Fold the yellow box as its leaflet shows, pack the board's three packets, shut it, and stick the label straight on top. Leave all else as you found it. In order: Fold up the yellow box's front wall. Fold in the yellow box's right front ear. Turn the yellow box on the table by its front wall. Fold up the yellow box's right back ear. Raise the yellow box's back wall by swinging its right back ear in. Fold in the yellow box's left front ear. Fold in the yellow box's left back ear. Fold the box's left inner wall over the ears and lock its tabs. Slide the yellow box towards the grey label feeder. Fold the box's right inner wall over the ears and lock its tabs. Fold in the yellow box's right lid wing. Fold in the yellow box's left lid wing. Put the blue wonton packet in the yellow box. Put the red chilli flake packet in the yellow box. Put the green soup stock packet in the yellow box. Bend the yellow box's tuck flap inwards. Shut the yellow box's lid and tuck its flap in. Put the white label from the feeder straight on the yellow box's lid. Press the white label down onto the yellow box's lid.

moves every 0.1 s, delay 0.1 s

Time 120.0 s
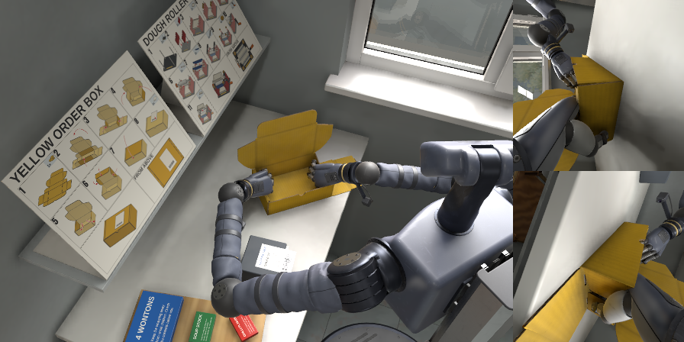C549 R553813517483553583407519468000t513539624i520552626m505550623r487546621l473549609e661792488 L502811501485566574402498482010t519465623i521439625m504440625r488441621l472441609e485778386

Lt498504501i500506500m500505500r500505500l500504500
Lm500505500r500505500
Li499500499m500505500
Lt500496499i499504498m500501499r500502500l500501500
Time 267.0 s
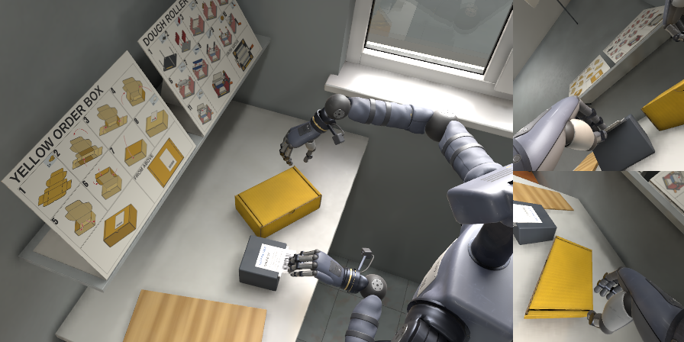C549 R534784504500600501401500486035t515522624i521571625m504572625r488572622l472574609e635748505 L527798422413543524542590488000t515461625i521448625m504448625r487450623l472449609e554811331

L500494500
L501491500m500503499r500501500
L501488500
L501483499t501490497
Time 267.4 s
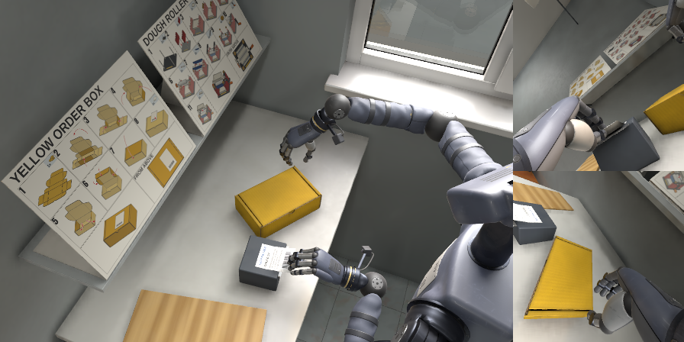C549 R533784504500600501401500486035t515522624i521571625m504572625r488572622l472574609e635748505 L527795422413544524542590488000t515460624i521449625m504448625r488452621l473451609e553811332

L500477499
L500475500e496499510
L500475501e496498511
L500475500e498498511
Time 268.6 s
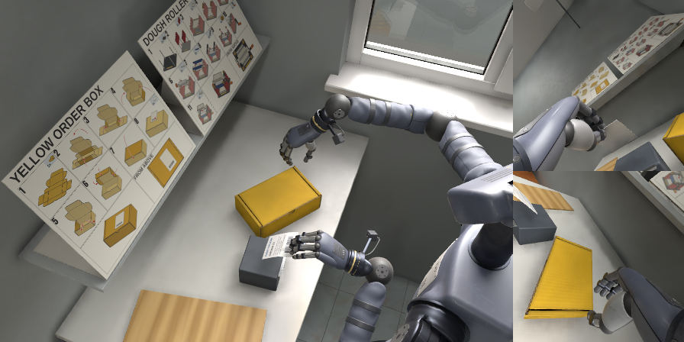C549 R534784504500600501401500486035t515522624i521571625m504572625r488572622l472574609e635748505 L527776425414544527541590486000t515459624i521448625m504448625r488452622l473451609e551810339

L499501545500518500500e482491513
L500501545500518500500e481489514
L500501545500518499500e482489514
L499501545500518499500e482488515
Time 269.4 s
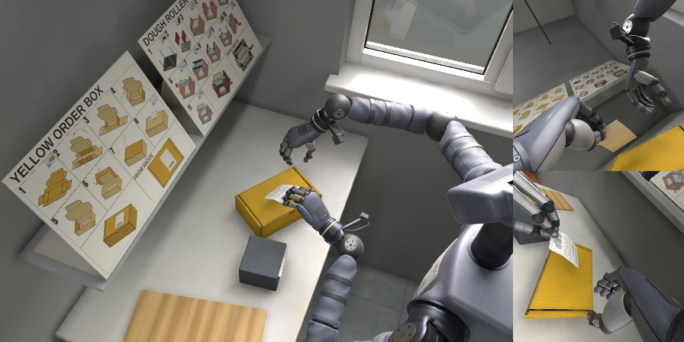C549 R534784504500600501401500486035t515522624i521571625m504572625r488572622l472574609e635748505 L527777464437543565530590469000t515459624i521448625m504448625r488452622l473451609e537801353

L498510527500511499500
L498513516
L497514508500502500500
L498510503
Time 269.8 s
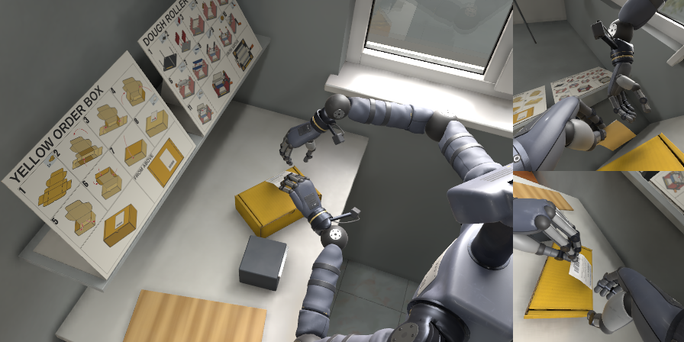C549 R533784504500600501401500486035t515522624i521571625m504572625r488572622l472574609e635748505 L527781480451544575524590463000t515459624i521448625m504448625r488452622l473451609e534797358

hold
hold
hold
L501504497499500501500
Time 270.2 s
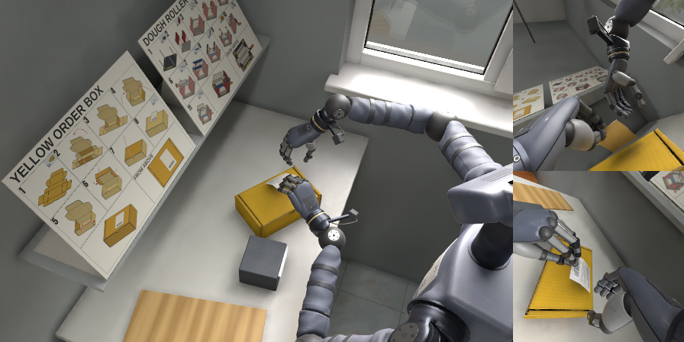C549 R534784504500600501401500486035t515522624i521571625m504572625r488572622l472574609e635748505 L526784481451544575524590463000t515459624i521448625m504448625r488452622l473451609e534798358

L502509495499500502500
L503510495499500502500
L503510495
L503510495
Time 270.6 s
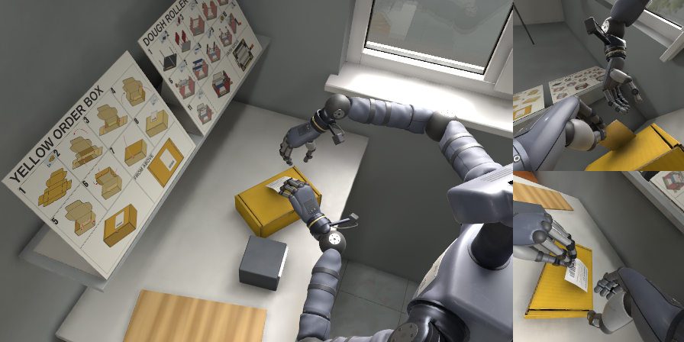C549 R534784504500600501401500486035t515522624i521571625m504572625r488572622l472574609e635748505 L527787479450544575522590462000t515459624i521448625m504448625r488452622l473451609e535799356

L503510495
L503510495t502491497m500504498r500501499e501502496
L503510496e500502496
L503510496e502502496
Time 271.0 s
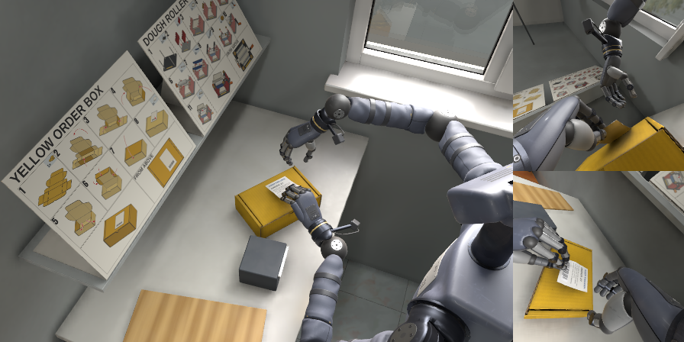C549 R534784504500600501401500486035t515522624i521571625m504572625r488572622l472574609e635748505 L528792477450544575522590462000t515459624i521448625m504448625r488452621l473451609e536800353

L502509496
L501505498
hold
hold
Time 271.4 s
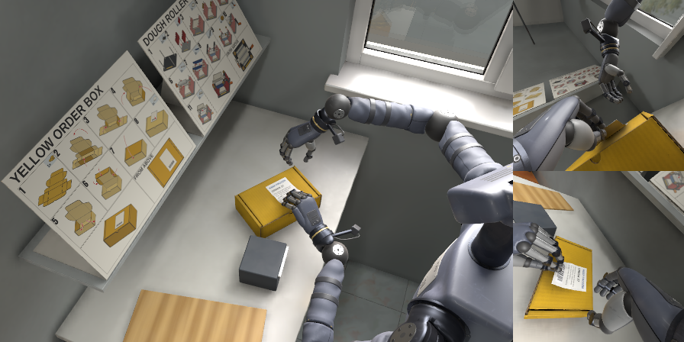C549 R534784504500600501401500486035t515522624i521571625m504572625r488572622l472574609e635748505 L529795475450544575522590462000t516459624i521448625m504448625r488453621l473451609e537801352

R490507490500494500500 Lt502488496i500508497m500505498
R479513479500489500500 Lt503478490i499514494m501507496r500501500
R475516475500487500500e473505494 Lt504470485i498518492m501509495r501502499
R476515476500487500500
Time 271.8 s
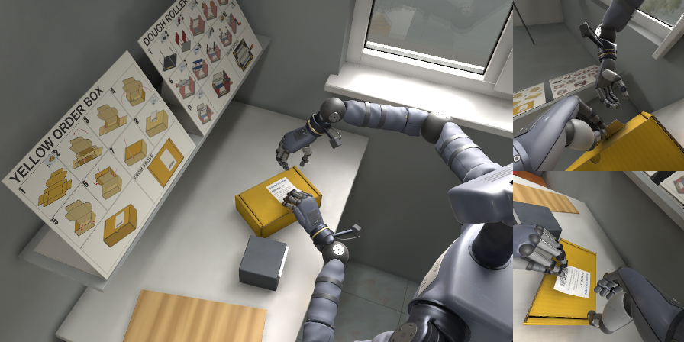C549 R531786501500600501402500480035t515522624i521571625m504572625r488572622l472574609e630750504 L529795476450544575521590462000t516459624i521448625m504448625r488453621l473451609e537801352

R481515481500490500500 Lm500510495
R487516486500493500500
R493515493 Lm501509495
R498514498
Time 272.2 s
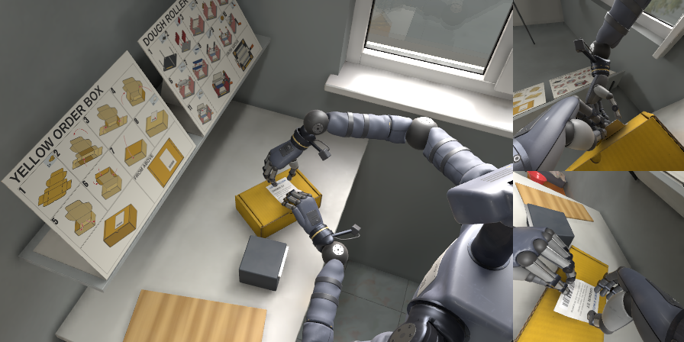C549 R520794491500600500407500463035t515522624i521571625m504572625r488572622l472574609e621753501 L529795475450544575522590462000t517458624i524449626m502450625r489454620l473451609e537801352

R500514500
R501514500 Lt501478490i496514494m501506497
R501512500 L501499501t500492497i498505498m500502499r500499500
R501511501500499499500t501500501i500501501 L500497501t500501500i501499500m499500500l500499500
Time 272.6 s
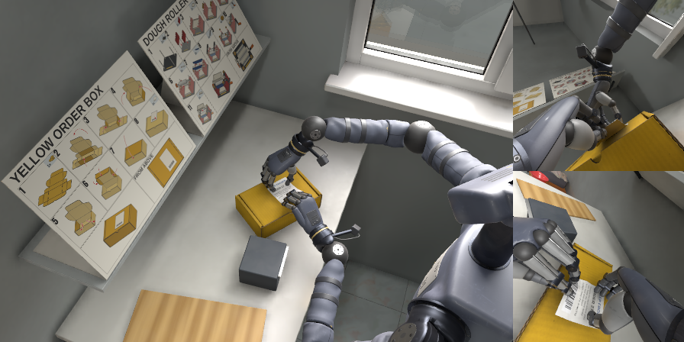C549 R520798490499600500407499462035t514522624i521571625m504572625r488572622l472574609e620755500 L529795475450544575522590462000t517458624i523449626m504449625r489455620l473451609e537801352

R501511501 L499496502t500502500i502498500m499498500r500497500l500497500
Rt501504500i500499500m500499500 L499496502t500503500i501496500m500497500r500496500l500496500
Rt501507499i500497499m500498500 L499495502t500504500i501496500m500495500r500495501l500495500
Rt501505499i500498499 L499496502t500511500i500487501m500488500r500484502l499485500
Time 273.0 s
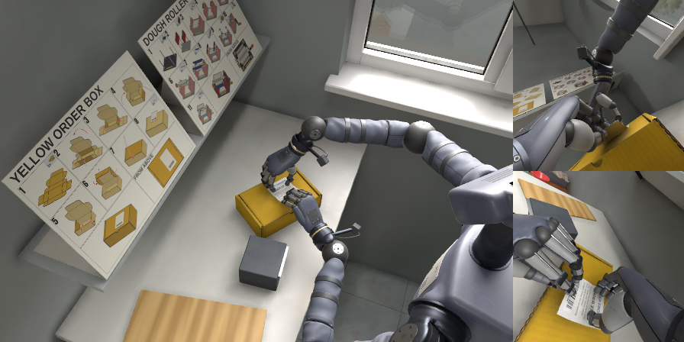C549 R520798490499600501408500461034t515522624i521571626m504572625r488572622l472574609e620755500 L529794476450544575521590462000t516462624i524446626m503447625r489452620l473449609e537801353

Rt501503500i500499500m500499500 Lt499512499i499490500m500489500r499486501l500487500
Rt501501500 L499499501t499512499i498493499m501492500r499489501l500492500
Rt501500500i500501500 Lt499508499i497498499r499495500l500495500
Rm500501500 Ll500497500
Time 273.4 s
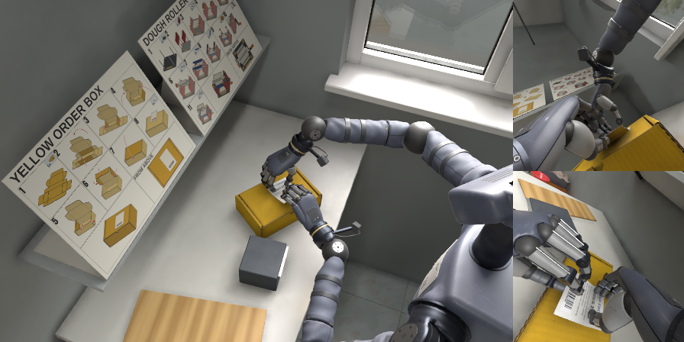C549 R519798490499600501408499461031t514524624i521569625m504571625r488572622l472574609e620755500 L529792476450544575521590462025t516475624i523436626m503435625r488437621l472435609e536801353

Rt501499501m500501501 L501501497t499501500r500498500
Rt501500501 L503501494t498499500
Rt501501501m500500501 L504500492t498497500
Rt500501500 L504500491t499495500
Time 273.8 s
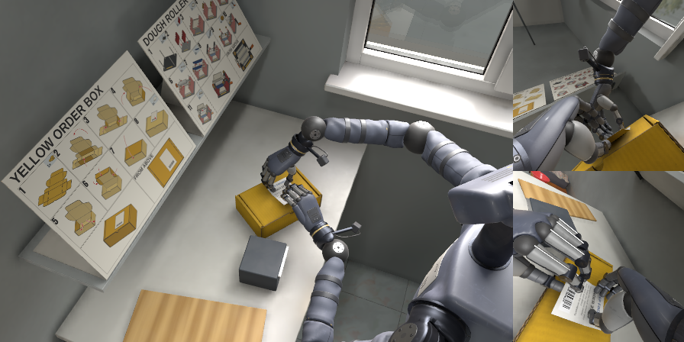C549 R520798490499600501408499461031t515524624i521570625m504571625r488572622l472574609e620755500 L530792476450544575521590462029t515479624i521435625m504435625r488434621l472432609e537801352

L504501492t501494500
Rt500499500 L505500491
L507499489
L507499488e499502491
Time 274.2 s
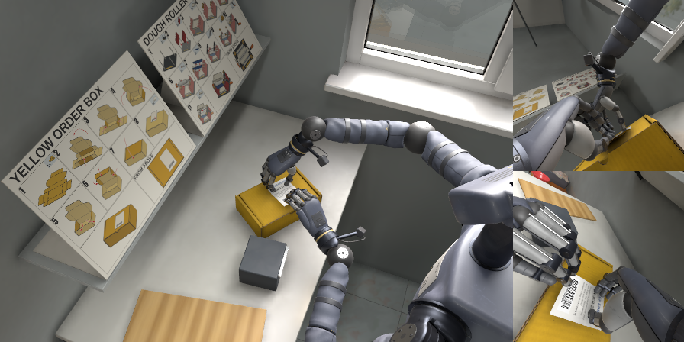C549 R520798490499600501408499461031t515524624i521570625m504571625r488572622l472574609e620755500 L532792471450544575521590462023t515473624i521435625m504435625r488434621l472432609e537802349

L504500493
hold
Rt501500501 L499501501
hold
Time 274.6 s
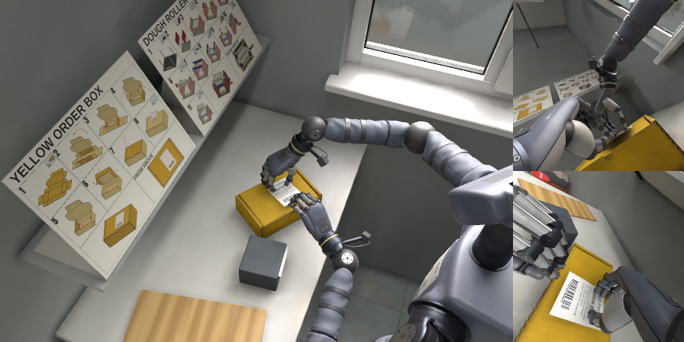C549 R519798490499600501408499461031t515524624i521570625m504571625r488572622l472574609e620755500 L535791467450544575521590462022t515472624i521435625m504435625r488434621l472432609e537803346

R502509501 L500500500
R502503501 L505498492500499500500
R502496500500499499500 L508496483t500505500i500494500m500494500r500494500l500494500
R506493494t500498500 L499494477t500509500i500491500m500491500r500491500l500491500
R510492486t500497500i500502501m500501500 L486493473501500499500e488494473
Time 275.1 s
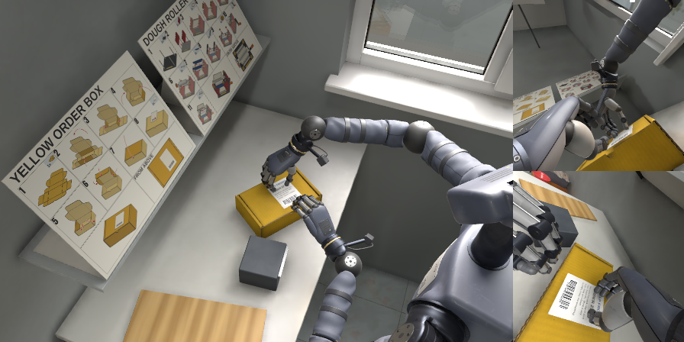C549 R520798491500600501408500461031t515524624i521570625m504571625r488572622l472574609e620755500 L537791463449544574522590462024t515473624i521434625m504433625r488433621l472431609e538804343

R510499485 L476495470501500498500e483489468
R507506488 L472496472501500498500e483488467
R504510494 L480498483
R501509499
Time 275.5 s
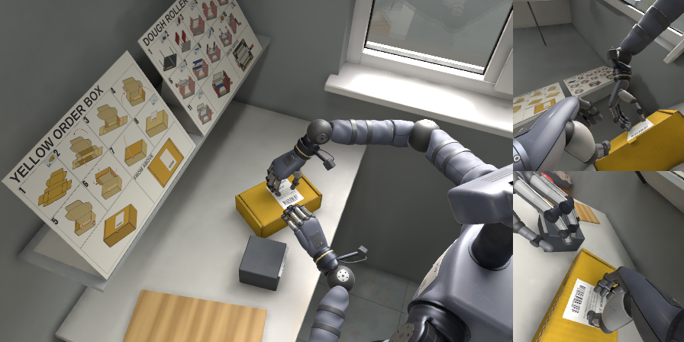C549 R524797485500600501408500461035t515522624i521572626m504572625r488572622l472574609e624755501 L528788451450544575524590463040t515481624i521426625m504426625r488425621l472423609e532800330

R500503501
R501499500
R503495496
R505491492
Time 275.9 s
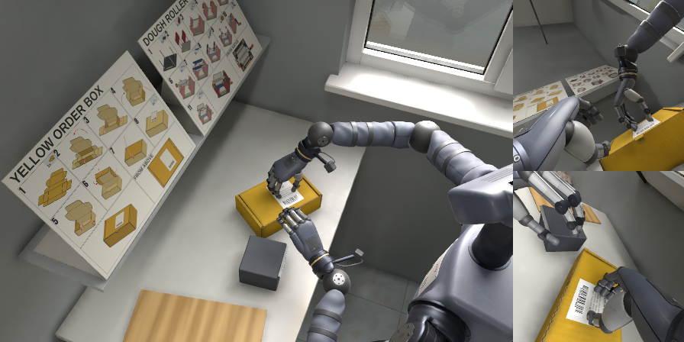C549 R524798484500600501408500461036t515522624i521572626m504572625r488572622l472574609e624756501 L526788450450544575524590463040t515481624i521426625m504426625r488425621l472423609e531799328

R509494486
R511500483e509498503
R508508489e507499502
R502512497e503505499
